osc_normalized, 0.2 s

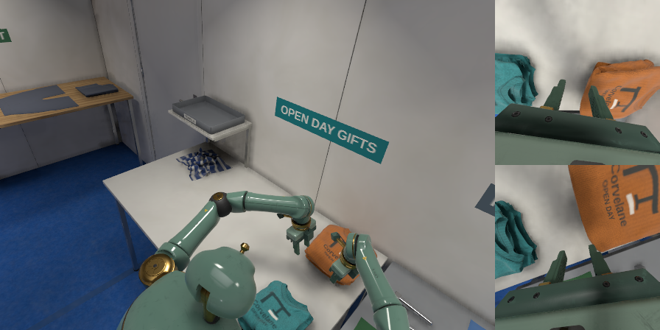R 642 -69 128, 12 16 -98, 99 -7 11, 42. L 629 90 134, 13 -12 -98, 99 -1 13, 45. Base. Camera -32 -299 997, 55 61 -56, 76 -64 5

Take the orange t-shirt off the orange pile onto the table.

[0.116, 0.012, -0.101, 0.011, 0.056, 0.090, 0.16, 0.125, -0.025, -0.097, -0.020, 0.087, 0.060, 0.19, 0.000, 0.000, 0.000]
